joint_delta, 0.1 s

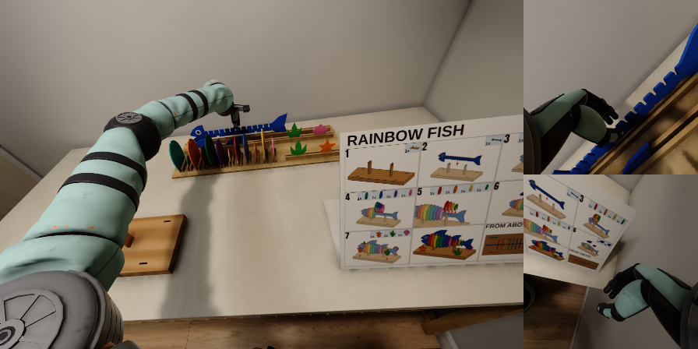R joints 106 84 -68 87 145 -125 73, 525 -348 1039, -50 0 -86, 86 -1 -50, 18, tips 13 24 104, 18 55 105, 3 55 105. L joints 91 65 -89 45 93 -51 55, 727 507 839, 5 3 -100, -86 -50 -6, 15, tips 13 -25 104, 18 -53 105, 4 -53 105. Torso joints 147. Base. Head 30 33. Camera 205 44 1257, 56 42 -71, 48 -87 -13

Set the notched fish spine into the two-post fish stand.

R500500500500500500500499t500500500i500500500m500500500 L479481504479493525494496t500496499i500503499m500501499
